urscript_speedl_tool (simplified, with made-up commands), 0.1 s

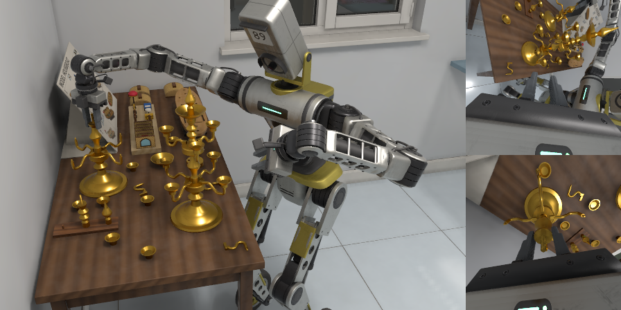R -480 715 1473, 0 100 0, 90 0 -44, 33. L 58 607 1038, -50 61 62, 15 -64 75, 24. Base. Camera 1743, 0 50 87, 100 1 0

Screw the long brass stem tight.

right: speedl(in_tool([0.000, 0.000, 0.000, -0.04, 0.00, -0.95]), a=5)
right: rq_move(254)
left: speedl(in_tool([0.000, 0.000, 0.000, 0.00, 0.00, 0.00]), a=5)
left: rq_move(199)
set_base([0.000, 0.000, 0.00])
